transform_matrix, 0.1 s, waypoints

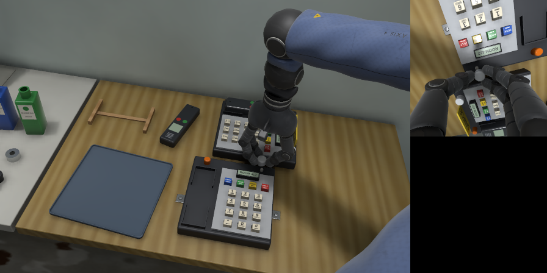R 729 -242 68, -1 -1 -100, 24 97 -1, 13, tips 0 -19 177, 15 17 179, -15 17 178. Base. Camera 41 -224 806, 69 14 -71, 25 -97 6
matrix: -0.970 0.242 -0.005 0.729 0.242 0.970 -0.007 -0.242 0.003 -0.008 -1.000 0.068; gripper: 0.013; thumb: 0.000 -0.019 0.177; index: 0.015 0.017 0.179; middle: -0.015 0.017 0.178
base: 0.000 0.000 0.000

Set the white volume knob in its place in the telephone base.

matrix: -0.974 0.227 -0.007 0.729 0.227 0.974 -0.006 -0.242 0.005 -0.008 -1.000 0.068; gripper: 0.001; thumb: 0.000 -0.015 0.175; index: 0.015 0.013 0.177; middle: -0.015 0.013 0.177
base: 0.000 0.000 0.001
